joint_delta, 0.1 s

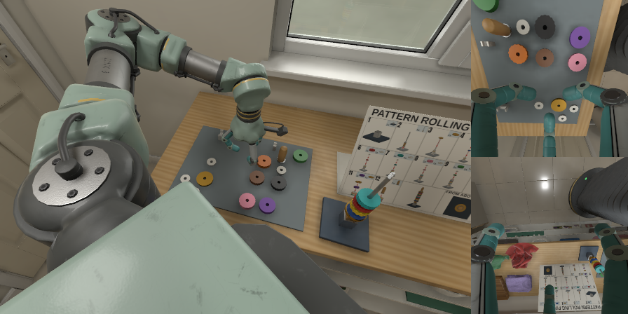R joints -13 128 21 106 -85 102 84, 385 -400 465, 0 0 -100, 0 100 0, 142, tips 0 -82 147, 71 41 147, -71 41 147. L joints 90 69 -108 122 -126 88 -88, 381 349 162, 0 0 -100, -45 -89 0, 43, tips 0 29 132, 26 -15 132, -25 -15 132. Torso joints 447. Base. Head 48 52. Camera 75 56 695, 40 45 -79, 74 -67 0

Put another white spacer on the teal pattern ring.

R499500500500500500500500 L459570481457498433425501t500500500i500500500m500500500 B500500500
